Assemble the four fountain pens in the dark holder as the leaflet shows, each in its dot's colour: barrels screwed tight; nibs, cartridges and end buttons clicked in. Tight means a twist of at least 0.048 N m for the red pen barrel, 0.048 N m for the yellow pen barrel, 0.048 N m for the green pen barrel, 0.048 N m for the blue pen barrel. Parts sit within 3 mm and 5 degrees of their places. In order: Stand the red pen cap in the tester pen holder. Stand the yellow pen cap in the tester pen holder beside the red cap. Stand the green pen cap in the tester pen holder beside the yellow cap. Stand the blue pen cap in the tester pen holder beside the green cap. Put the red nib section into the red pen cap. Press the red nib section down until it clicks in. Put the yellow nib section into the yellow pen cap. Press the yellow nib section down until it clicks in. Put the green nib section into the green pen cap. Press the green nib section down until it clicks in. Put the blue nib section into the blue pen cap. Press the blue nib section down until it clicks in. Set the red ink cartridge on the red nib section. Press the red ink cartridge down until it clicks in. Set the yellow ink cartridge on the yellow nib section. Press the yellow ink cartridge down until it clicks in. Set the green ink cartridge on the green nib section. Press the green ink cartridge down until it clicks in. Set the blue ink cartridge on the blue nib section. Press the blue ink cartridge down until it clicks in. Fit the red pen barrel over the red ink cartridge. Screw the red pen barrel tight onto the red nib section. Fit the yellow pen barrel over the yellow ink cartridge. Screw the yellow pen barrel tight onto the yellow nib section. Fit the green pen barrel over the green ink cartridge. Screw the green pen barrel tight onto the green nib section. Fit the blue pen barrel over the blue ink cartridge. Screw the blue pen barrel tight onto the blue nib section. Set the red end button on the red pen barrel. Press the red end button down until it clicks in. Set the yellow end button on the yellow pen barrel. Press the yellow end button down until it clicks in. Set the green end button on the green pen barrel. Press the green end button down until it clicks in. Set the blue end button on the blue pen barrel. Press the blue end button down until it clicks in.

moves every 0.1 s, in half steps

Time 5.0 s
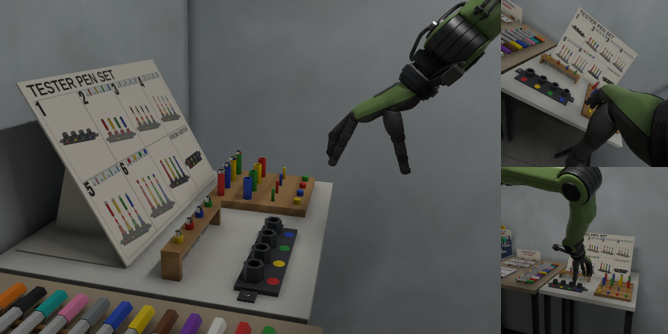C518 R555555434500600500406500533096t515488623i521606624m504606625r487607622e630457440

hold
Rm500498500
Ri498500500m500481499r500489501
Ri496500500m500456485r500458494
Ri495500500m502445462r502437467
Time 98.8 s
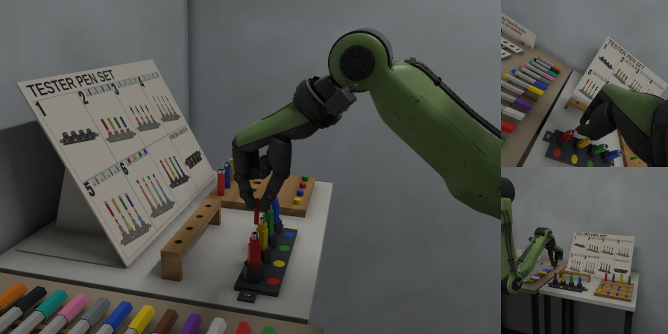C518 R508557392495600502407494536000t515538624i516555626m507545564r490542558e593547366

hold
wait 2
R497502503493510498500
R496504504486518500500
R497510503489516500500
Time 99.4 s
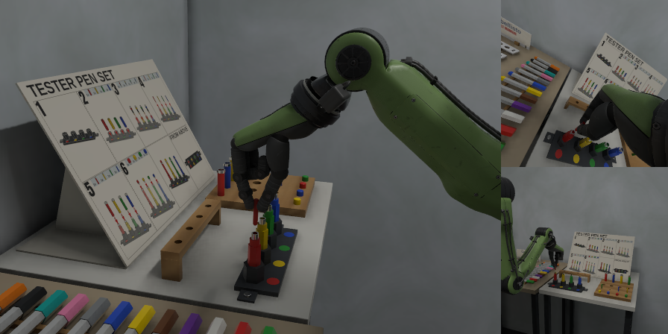C518 R508557393495600498409497542000t515538624i516555626m507545564r490542558e592547367

R501514501
R501516501
R500516500
R500514500
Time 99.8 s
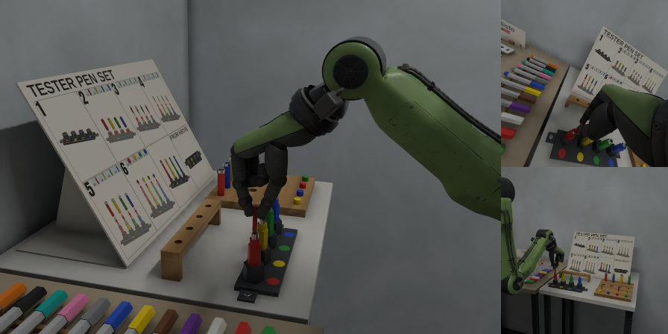C518 R508560393495600496411498545000t515538624i516555626m507545564r490542558e594547367

R500512500
R500508500
hold
hold
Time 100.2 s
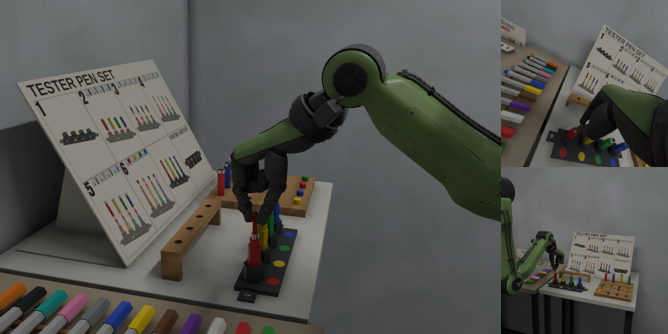C518 R508562393495600496411498545000t515538624i516555625m507545564r490542558e595547367

hold
R500500500t500504499i500496499
R500498500t500499500i500499500
Rt500498500i500501500
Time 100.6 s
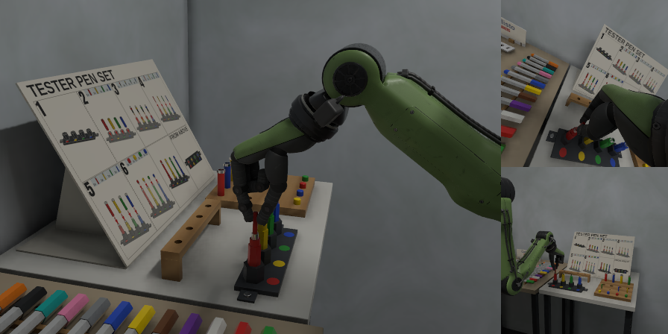C518 R508561393495600496411498545000t515536625i516555626m507545564r490542558e595547367

R499494499t500497500i500502500
R501484499507494507500t500497500i499504500
R503474497512490516500t500493500i499508500m500500502r500499502
R514478492516490520500t500495500m500499505r500499505
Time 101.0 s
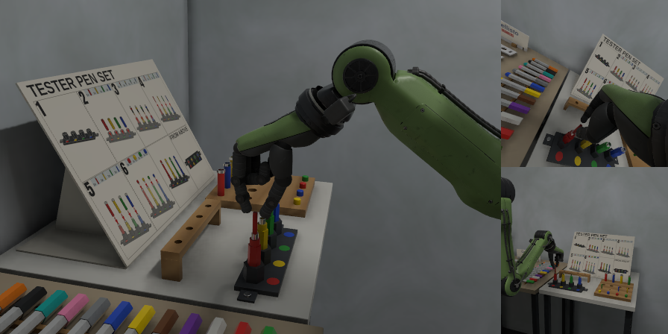C518 R508558393489599501409489540007t515531625i515561626m507545566r490541559e597548366

R522486488515490519500m500500504r500499506
R523500489514492517500m500499506r500499505
R517508492512494516500m499499505r500499503
R512512495507496510500r500500502
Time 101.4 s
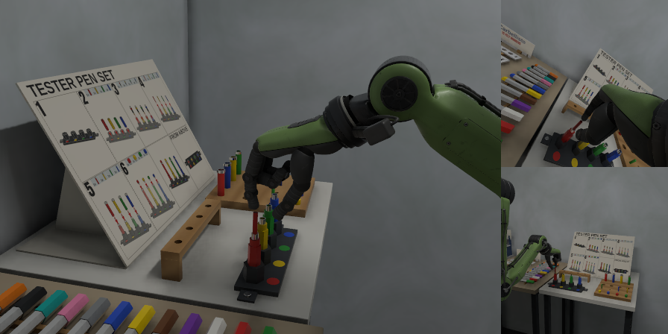C518 R512558391477597509409475534009t515529625i515564626m506543573r490540565e609547362

R503512497m500500502
R499512499
R500514500
R504520499
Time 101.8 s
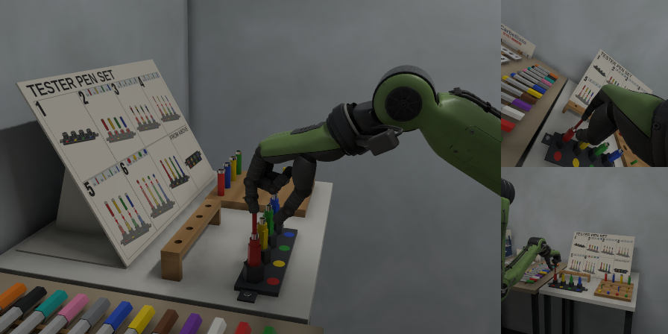C518 R512559391475596510410473533010t515529625i515565626m507543574r490540566e611546361

R504526499
R504532499
R506538500i500498499
R506538500
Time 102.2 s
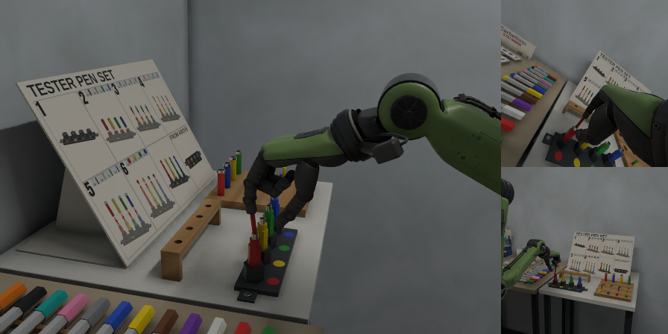C518 R512560391472596510410470533013t515529625i514572626m507543574r490540566e613546360

Ri501493499
Ri501489499
R503532500i502487499
Ri502485499
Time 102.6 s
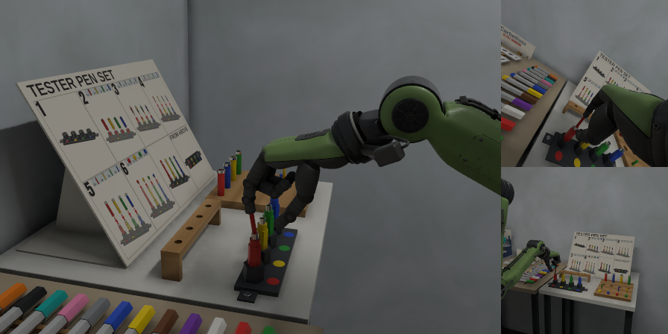C518 R512561391472595511411470533014t515529625i514572626m507543574r490540566e614546360

Ri502484498
Ri502483498
Ri503482497
Ri503482497
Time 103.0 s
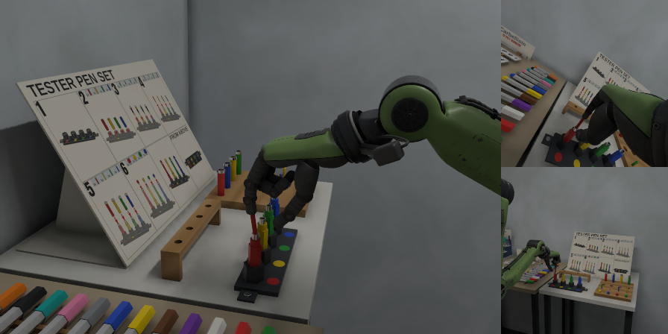C518 R512560391471595511411469533012t515529625i514568626m507543574r490540566e614546360

Ri503482496
hold
Ri502486497
hold
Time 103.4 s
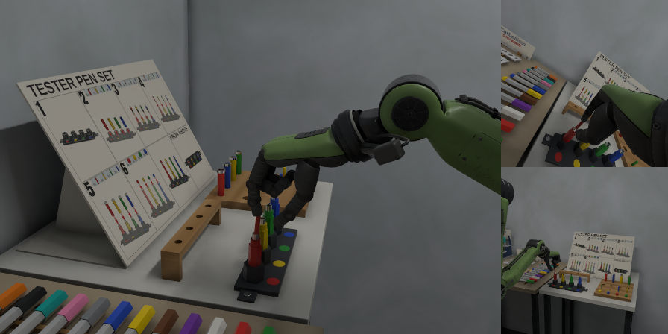C518 R512560391471595511411469533007t515529625i516560624m507543574r490540566e614546360

R507540502i501491498
R510542502i501492498
Ri501493499
Ri501495499
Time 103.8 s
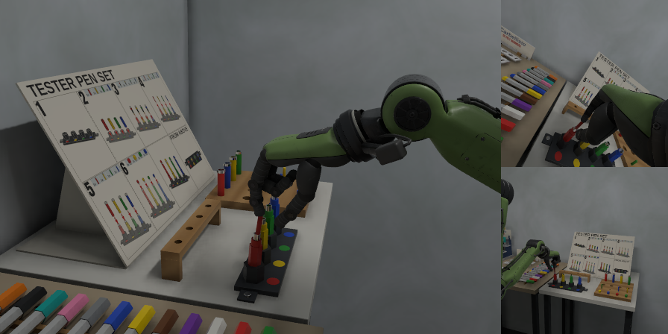C518 R512560391471595511411469533007t515529625i516560624m507543574r490540566e614546360

R507544502
R506544503i500496500
Ri500496500
Ri500497500
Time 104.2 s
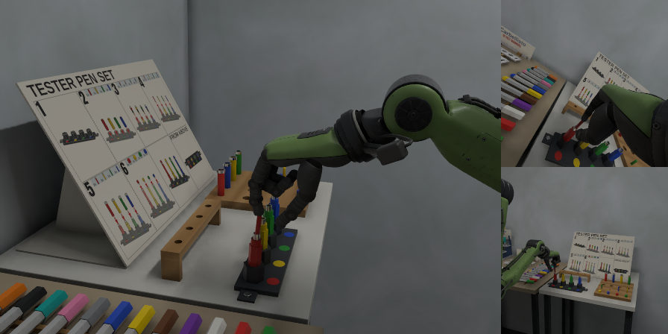C518 R513560390471595511411469533008t515529625i515562625m507543574r490540566e615546360

hold
R506538503t500501500
R504518502
R504496504i501494500
